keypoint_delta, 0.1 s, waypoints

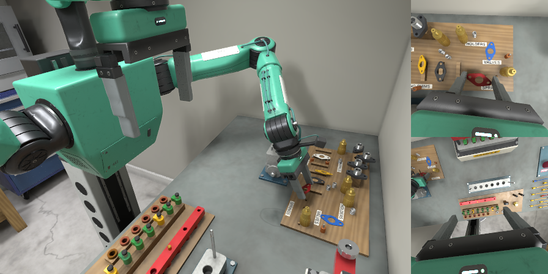R -72 118 298, 0 100 0, -49 0 -87, 110. L 259 518 540, 37 90 -23, -63 6 -78, 60. Base. Camera 592, -5 50 87, 100 9 0

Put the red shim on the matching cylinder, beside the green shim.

R500500500501499500501499500 L511437543472505508484507480 B501500500
